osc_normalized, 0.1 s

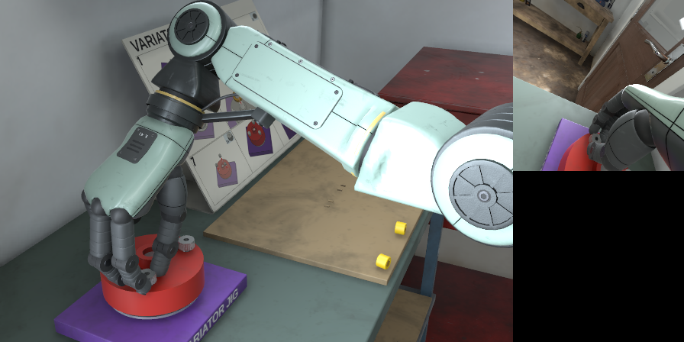R 612 23 891, 0 0 -100, 23 97 0, 10, tips 20 42 147, 30 72 149, 8 70 148, -14 52 67. Camera 238 451 1278, 44 -79 -43, -88 -48 0

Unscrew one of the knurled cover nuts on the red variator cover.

[0.001, 0.003, 0.001, 0.001, -0.005, 0.056, 1.00, 0.001, -0.028, 0.006, 0.003, 0.014, 0.000, 0.000, 0.013, 0.003, 0.000, 0.000, 0.000]
